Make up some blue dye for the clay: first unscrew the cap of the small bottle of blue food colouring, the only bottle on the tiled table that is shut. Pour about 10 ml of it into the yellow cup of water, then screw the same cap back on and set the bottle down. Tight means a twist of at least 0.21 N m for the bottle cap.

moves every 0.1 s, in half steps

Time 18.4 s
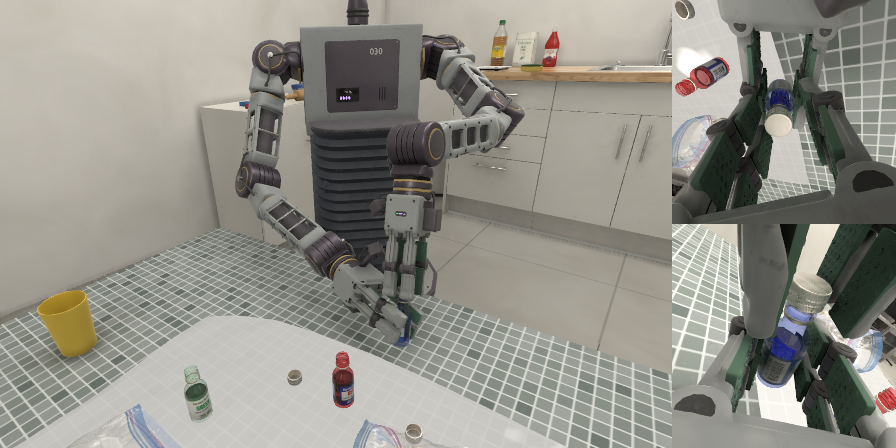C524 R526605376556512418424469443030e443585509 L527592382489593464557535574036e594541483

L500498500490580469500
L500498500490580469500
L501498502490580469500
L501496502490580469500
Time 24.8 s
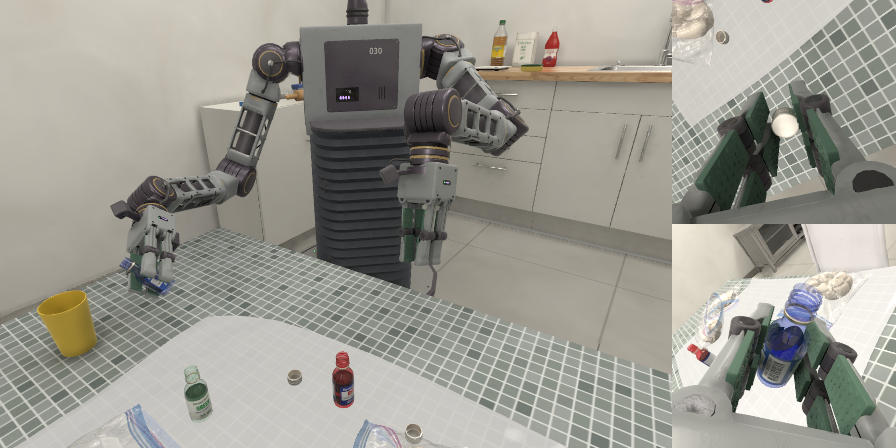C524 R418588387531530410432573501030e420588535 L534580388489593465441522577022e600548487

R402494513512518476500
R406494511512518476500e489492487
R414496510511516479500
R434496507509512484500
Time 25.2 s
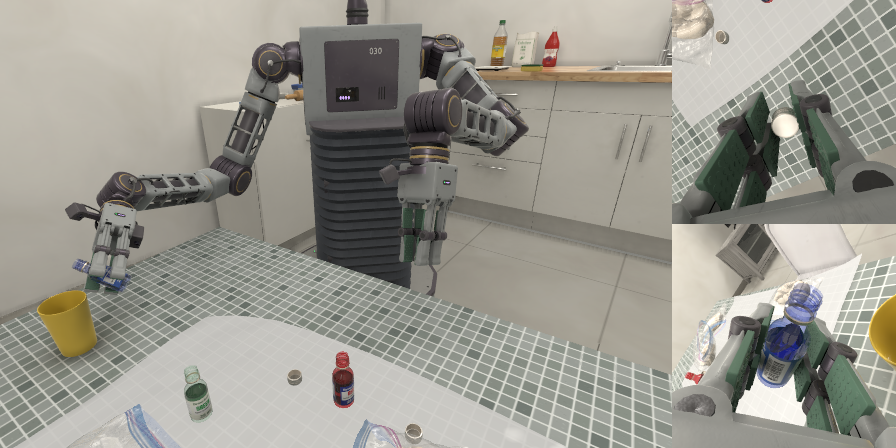C524 R398588389526533409446583515030e417586534 L534580389489593465441522577022e600548487

R455496507506508489500
R480494504502506495500
R494494502
R501496502500500500500
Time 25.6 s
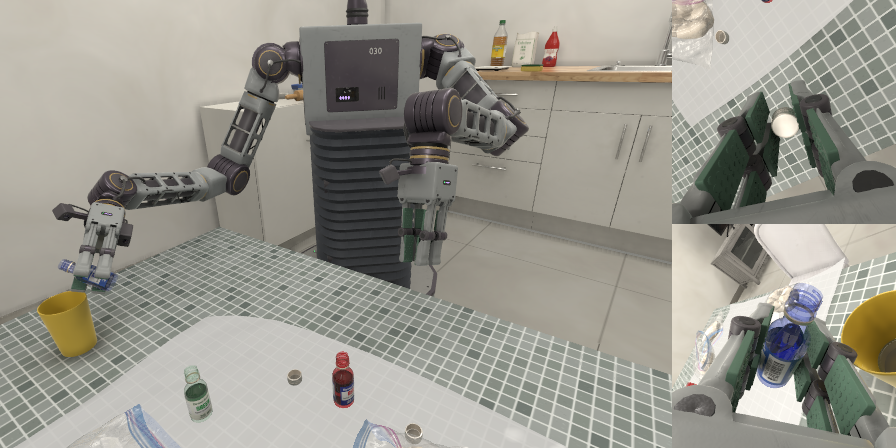C524 R394587389524534409450585519030e415585534 L534580389489593465441522577022e600548487

hold
hold
hold
hold
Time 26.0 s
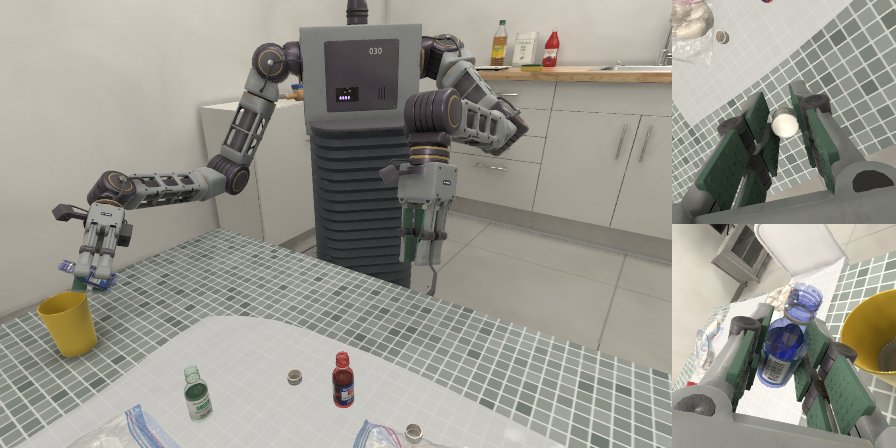C524 R393588389525534409450585519030e415585533 L534580389489593465441522577022e600548487

hold
R502498499502504493500
R503500497504506483500
R502502495505508479500
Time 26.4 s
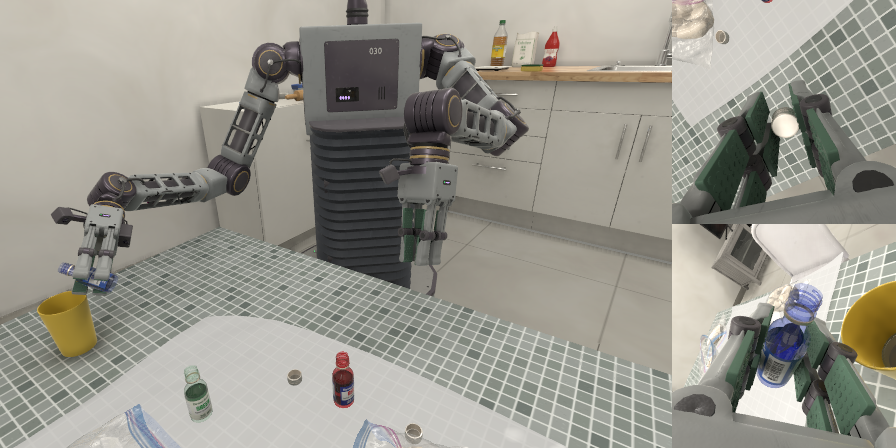C524 R394588388525534409458588522030e416585533 L534580389489593465441522577022e600548487

R502502495506510476500
R502504495508510476500
R502502495506508476500
R501498497503506481500
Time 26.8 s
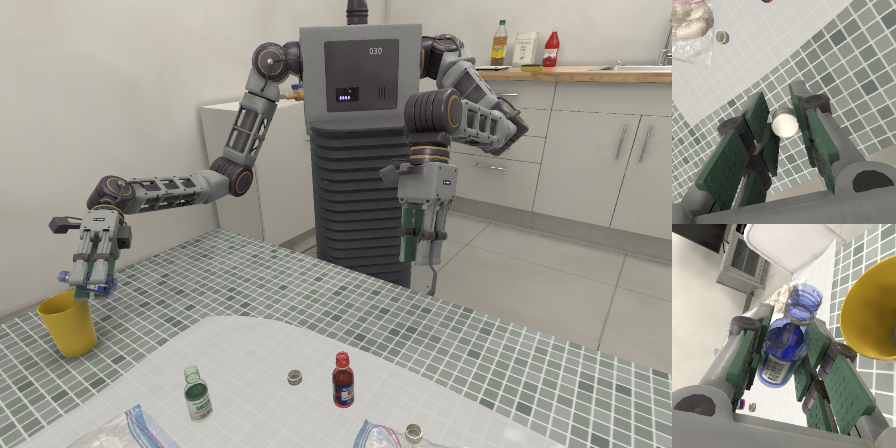C524 R394590387525534409475593528030e418586530 L534580388489593465441522577022e600548487

R502496499504506488500
R502494499503504492500
R503494501500502496500
R501496502500502496500
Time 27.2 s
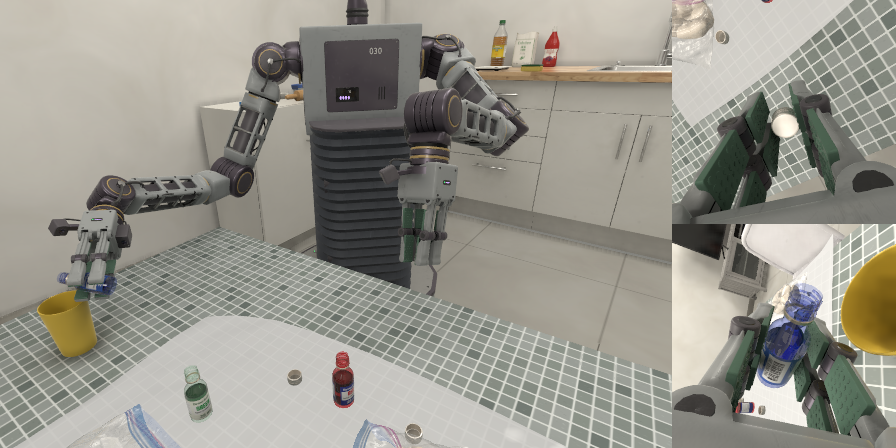C524 R394590386524534409481593530030e419586530 L534580389489593465441522577022e600548487

R501496502500502496500
R501494502500502496500
R501494502500502496500
R501494502502500495500
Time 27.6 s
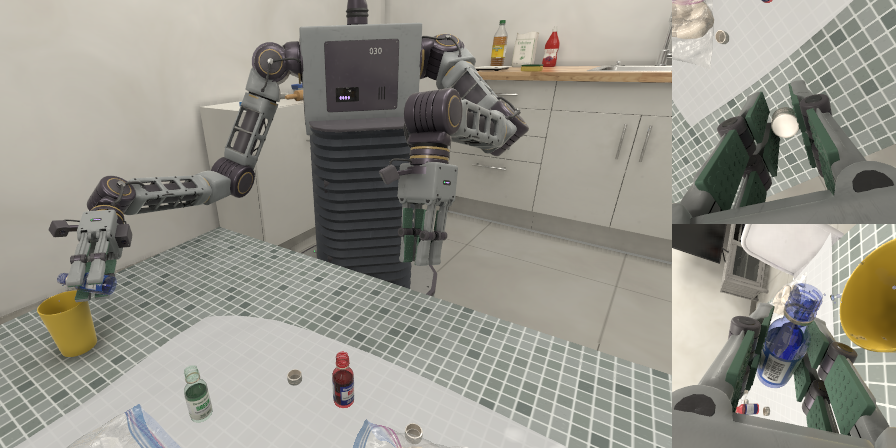C524 R394590386524534409485594531030e419586530 L534580389489593465441522577022e600548487

R501494502502500495500
R500494500500502496500
hold
R503496501501502497500
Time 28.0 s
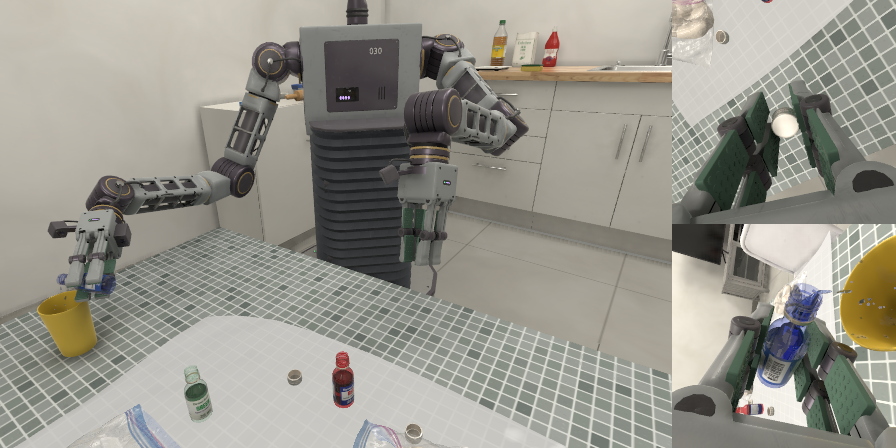C524 R394589386524534409488594532030e419586529 L534580388489593465441522577022e600548487

R503496501500502496500
R503494501500502496500
R501494502500502496500
R501494502e507500491
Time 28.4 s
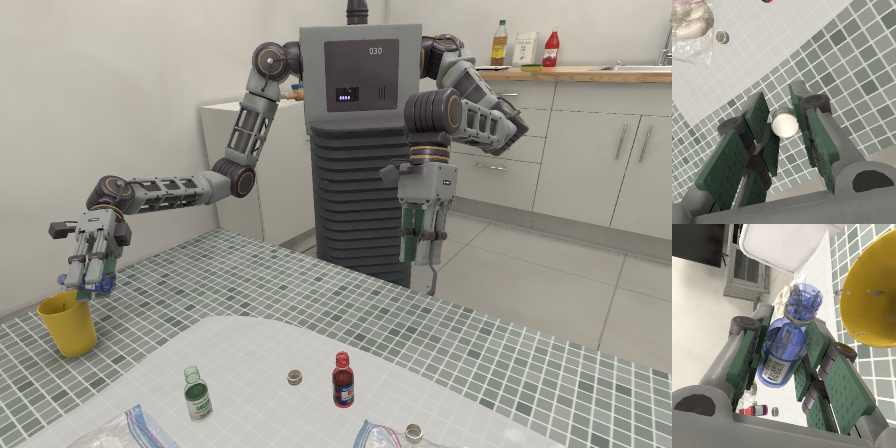C524 R394589386524534409492594533030e420586529 L534580389489593465441522577022e600548487

R501494502501500497500
R503494501501502497500
R503496501501502497500
R503496501501500497500
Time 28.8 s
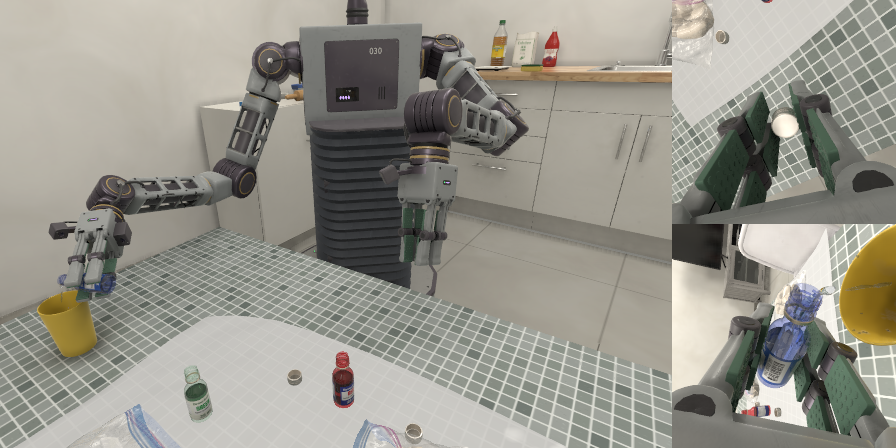C524 R394589386524534409494594534030e421587528 L534580389489593465441522577022e600548487

R500494500501500497500
hold
R501496502499502498500
hold
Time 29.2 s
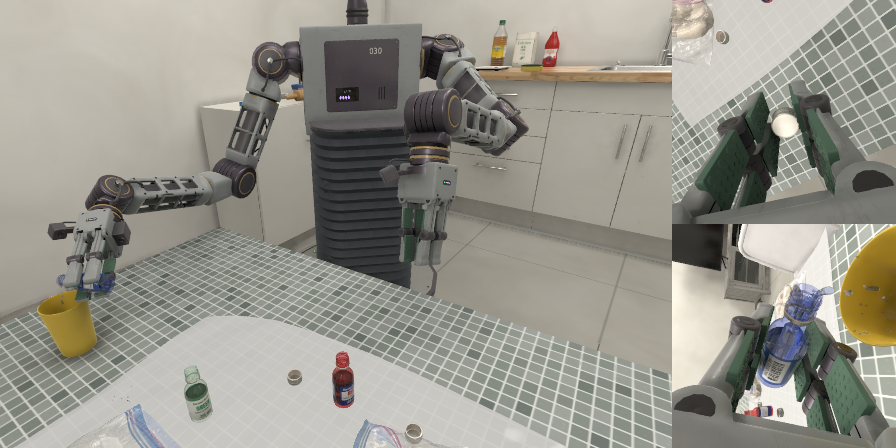C524 R394589386524534409496594534030e421586528 L534580389489593465441522577022e600548487

R503496501501500497500
hold
hold
R501496504
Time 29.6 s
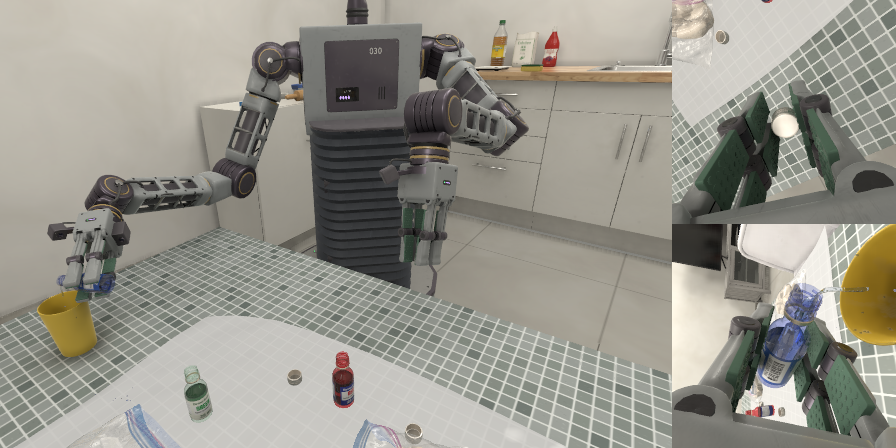C524 R394589386525535409497594535030e421586528 L534580388489593465441522577022e600548487

hold
hold
hold
hold
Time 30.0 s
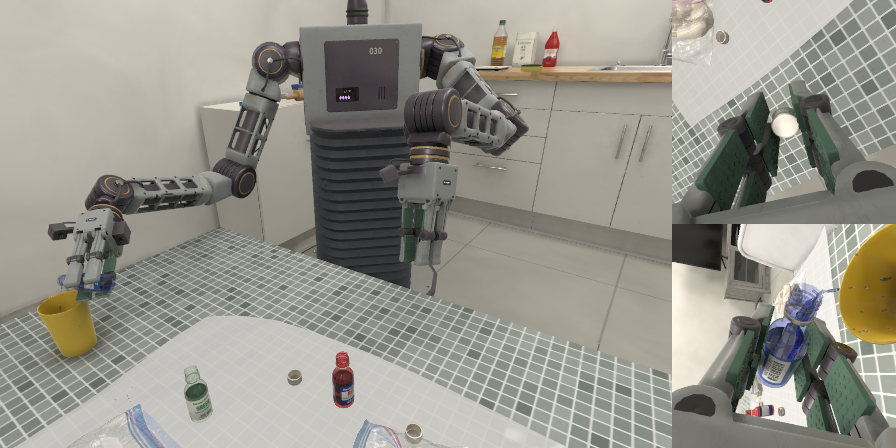C524 R394589386525535409497594535030e421586528 L534580389489593465441522577022e600548487

hold
R501496504496496512500
R502496506492492524500
R500496506491488532500
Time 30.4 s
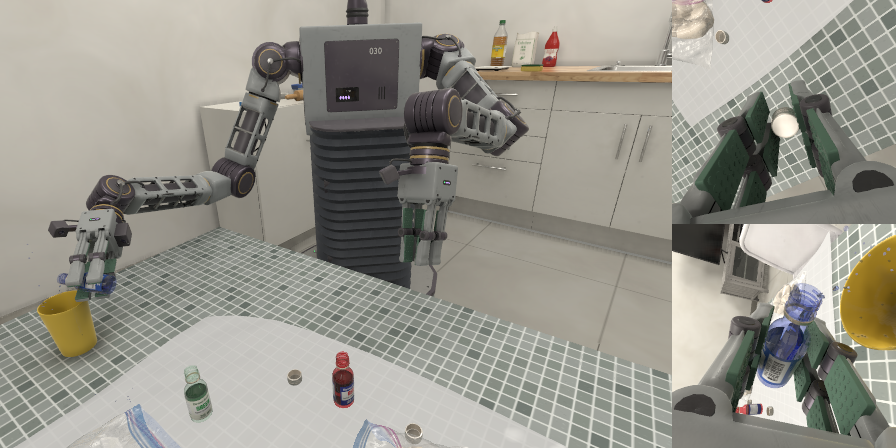C524 R394589386524534409485594531030e420586529 L534580389489593465441522577022e600548487

R500494506490486534500
R498494507490486534500
R507494506490486534500
R543494500489486532500
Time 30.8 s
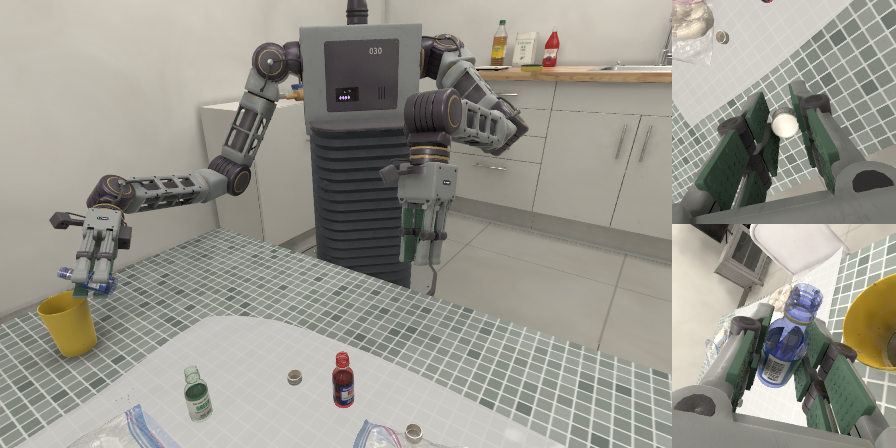C524 R395589387525534409458588521030e416585531 L534580389489593465441522577022e600548487

R581494494488484530500e519510505
R602496492488482529500e527514504
R602494492485482527500e524512501
R603496494485482527500e520510503
